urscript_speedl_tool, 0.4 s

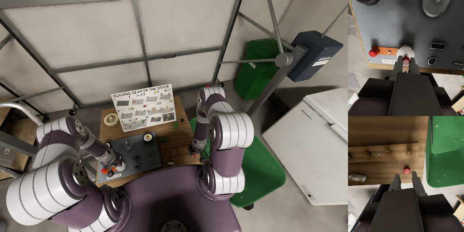R 136 851 301, 0 100 -1, 93 1 37, 33. L -341 824 222, 0 100 0, 99 0 17, 20. Base. Camera 901, 0 82 58, 100 0 0

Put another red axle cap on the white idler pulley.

speedl(in_tool([0.000, 0.000, 0.000, 0.00, 0.00, 0.00]), a=5) # right
rq_move(166) # right
speedl(in_tool([0.000, 0.000, 0.005, 0.00, 0.00, 0.00]), a=5) # left
rq_move(254) # left
set_base([0.000, 0.000, 0.000])
